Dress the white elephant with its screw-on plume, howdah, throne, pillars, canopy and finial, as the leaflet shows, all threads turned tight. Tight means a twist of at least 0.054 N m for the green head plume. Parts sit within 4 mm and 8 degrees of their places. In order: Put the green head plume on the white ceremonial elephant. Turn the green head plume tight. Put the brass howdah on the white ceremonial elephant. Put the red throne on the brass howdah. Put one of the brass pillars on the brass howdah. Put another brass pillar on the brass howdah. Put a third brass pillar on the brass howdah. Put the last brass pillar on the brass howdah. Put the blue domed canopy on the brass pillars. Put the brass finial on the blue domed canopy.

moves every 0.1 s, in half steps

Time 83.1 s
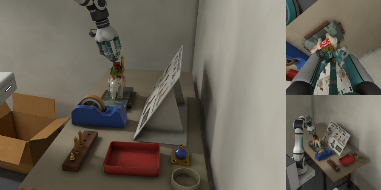C524 R468589548526596505596474496007t500488646i511496646m508509647r493509647l490496647e383489480

Rt502512493
Rt502512493l516505490
Rt502512493
Rt502512493i490503495
Rt502512493
Rt502512493r509489492
R499500499t502512493
Rt502512493
Rt502512493
Rt501509495i493503496m491490493r507491494l512503493
R499498496t500503498i498501499m497496498r502497498l504501498
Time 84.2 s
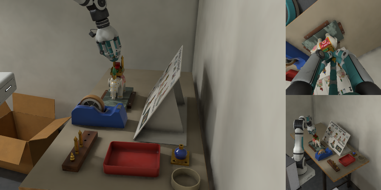C524 R468589548526596505596474496007t500488646i511496647m508509647r493509647l490496647e383490480

Rt500499500i501500500m501500500r500501500l499500500
R499498499
Ri501500500m500500499r500500499
Rt500499499m500501499r500500499l499500499
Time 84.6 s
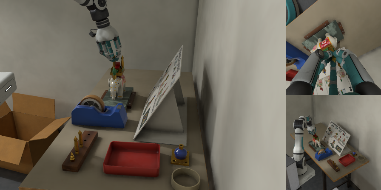C524 R468589548526596505596474496011t500487647i513495647m509511647r492511647l488496647e383490480

Rt500497499i503499499m501502499r498502499l497499499
Rt500493499i506498499m504506499r495506499l492497499
Rt500494500m503505500r496506500l494498500
Rt500497501i503499501r498504501
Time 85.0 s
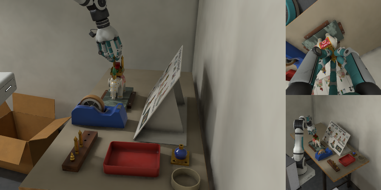C524 R468589548526596505596474496022t500481646i517494646m511515646r489515646l482494646e383490480

Ri501500501r500501501
R497494497t500499500i502500500m501501500r499501500l498500500
R497476497t500499500
R497458494m500501500l499500500
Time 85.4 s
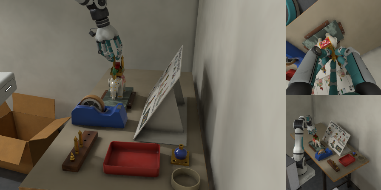C524 R468588548526596505596474496025t500480646i519494646m512516646r488516647l481493646e383489480

R495448477
R492450456501500499500
R487462427503502497500
R485480405502502496500
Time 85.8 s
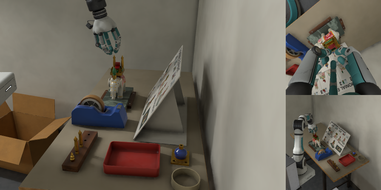C524 R467577539527596506596473495026t500479647i520494646m512517646r487517646l480493646e376484472

R482496393503502494500
R481506395504504493500
R481512395503504492500
R482516396502504493500
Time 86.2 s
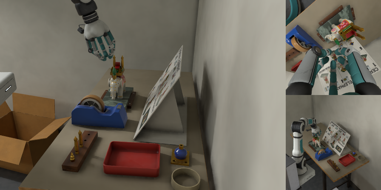C524 R463578516533594508594468492026t500479647i520494646m512517646r487517646l480493646e365478459

R482520396502504493500
R482524396502504493500
R482526396499506496500
R481528397497506497500
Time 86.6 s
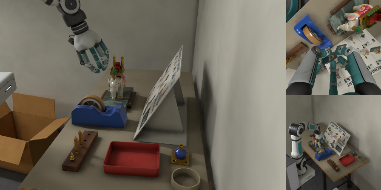C524 R460584493537592508592464489026t500479647i520494646m512517646r487517646l480493646e355476451

R482530399497506500500
R485532399497508500500
R485532399496510501500
R483534400496512504500
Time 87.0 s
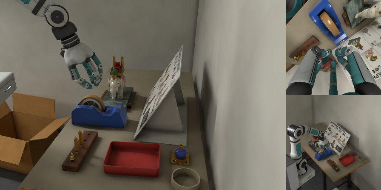C524 R456591471538592505592463484026t500479647i520494646m512517646r487517646l480493646e350476448

R485536402497514506500
R486538403497514506500
R486540406497514503500
R486540412499514501500
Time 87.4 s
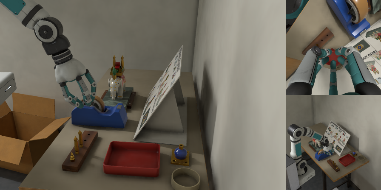C524 R453600449535594500591466475026t500479647i520494646m512517646r487517646l480493646e352476448

R487540425499514501500
R492536442497512500500
R494532464497508500500
R496526481
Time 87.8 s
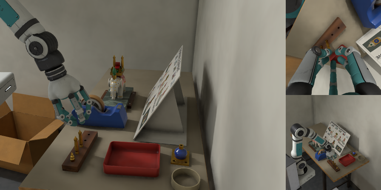C524 R451608437534594496589466468026t500479647i520494646m512517646r487517646l480493646e358477447

R497516491
R499508496
hold
hold
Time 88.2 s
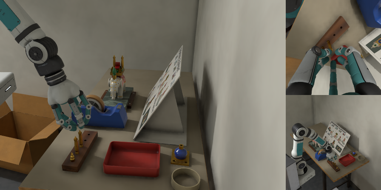C524 R451611435534594496588466468026t500479647i520494646m512517646r487517646l480493646e361477447

hold
hold
hold
R500500500
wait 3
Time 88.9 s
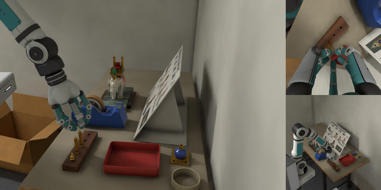C524 R451611436534594496588466468026t500479647i520494646m512517646r487517646l480493646e361477447

R499508499
R499520499
R500526500
R500526500
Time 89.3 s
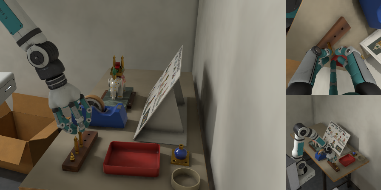C524 R451615436534594496588466468026t500479647i520494646m512517646r487517646l480493646e365478446

R499524499
R499524499t500502500i499500500m499499500r501499500l501500500
R499518499t500505500i496501500m497496500r503496500l504501500
R499512499t500505500
